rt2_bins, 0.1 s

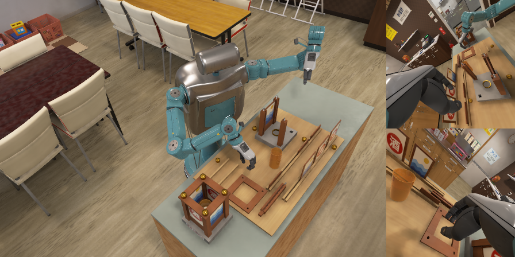R 582 -82 946, -1 0 -100, 97 26 -1, 22, tips 15 28 125, 21 65 126, 4 65 125. L 400 361 1153, -1 0 -100, -77 64 1, 20, tips 15 -22 124, 15 -72 126, 6 -43 74. Base. Camera 1280 -565 2101, -65 22 -73, 42 90 -10

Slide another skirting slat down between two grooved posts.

0 138 143 124 128 128 132 196 128 128 128 128 128 128 128 128 128 128 128 128 128 128 128 200 128 128 128 128 128 128 128 128 128 128 128 128
